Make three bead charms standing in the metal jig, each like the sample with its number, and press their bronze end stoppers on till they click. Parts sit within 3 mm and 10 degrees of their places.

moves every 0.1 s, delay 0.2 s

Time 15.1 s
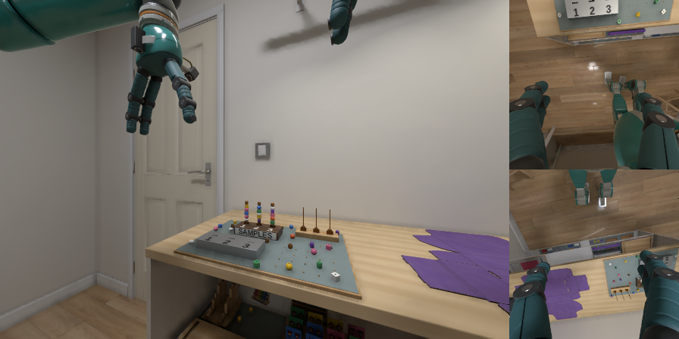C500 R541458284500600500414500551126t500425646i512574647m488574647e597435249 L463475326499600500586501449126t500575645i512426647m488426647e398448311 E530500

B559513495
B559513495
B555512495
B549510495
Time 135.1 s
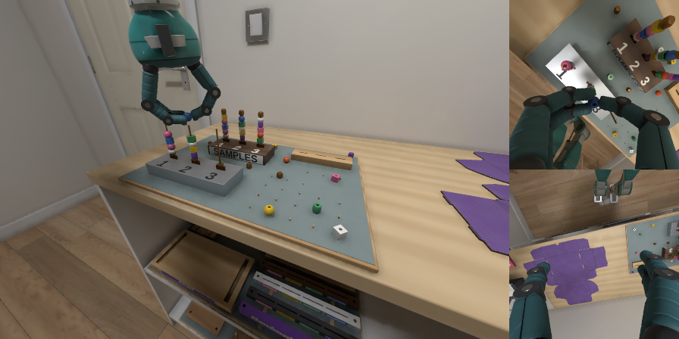C529 R577451258500600500417500555126t500425646i512574647m488574647e618423203 L474520327503599516592491538006t500514629i512492630m488490631e399449312 E534529

hold
Li500500501
hold
hold
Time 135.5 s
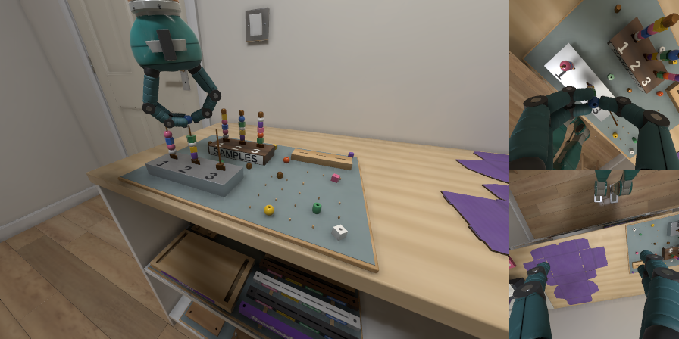C529 R577451258500600500417500555126t500425646i512574647m488574647e618423203 L474520327503599516592491538007t500514629i512492630m488490631e399450312 E534529

hold
L500501500
L500502500
L500503500
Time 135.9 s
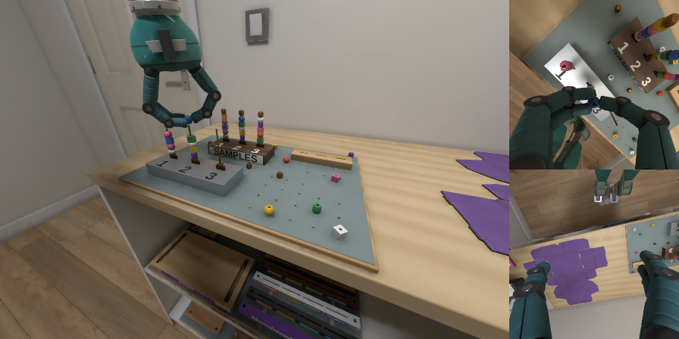C529 R577451258500600500417500555126t500425646i512574647m488574647e618423203 L474520327503599516592491538007t500514629i512491631m488490631e399450312 E534529

L500503500
L500504500
L500508500
L500511500
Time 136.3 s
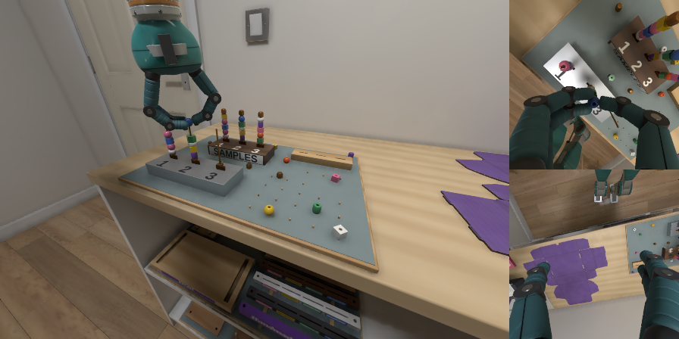C529 R577451258500600500417500555126t500425646i512574647m488574647e618423203 L474522327503599516592491538007t500514629i512491631m488490631e399450312 E534529

L500509500
L500505500
Lt500499500m500501500
Lt500501500i500499500m500499500
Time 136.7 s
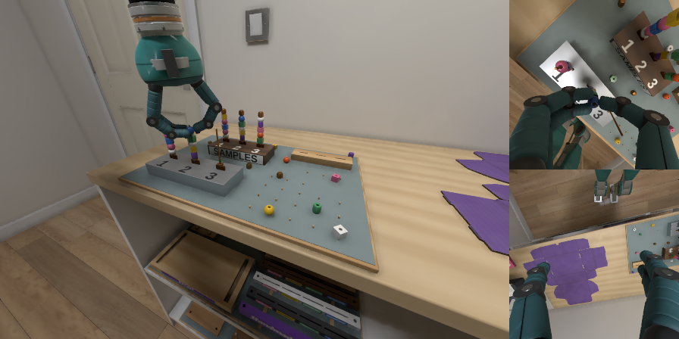C529 R577451258500600500417500555126t500425646i512574647m488574647e618423203 L474526327503599516592491538007t500514629i512491631m488490630e399452313 E534529

Lt500502500i500497500m500497500
Lt500504500i500496500m500496500
Li500496500m500496500
Lt500501500
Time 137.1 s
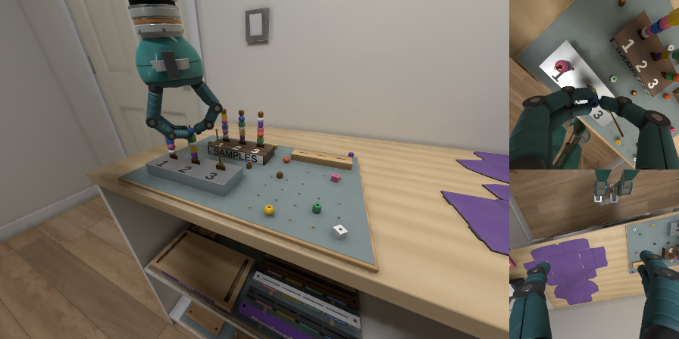C529 R577451258500600500417500555126t500425646i512574647m488574647e618423203 L474526327503599516592491538011t500516629i512489631m488489630e399452313 E534529

Lm500497501
hold
hold
hold
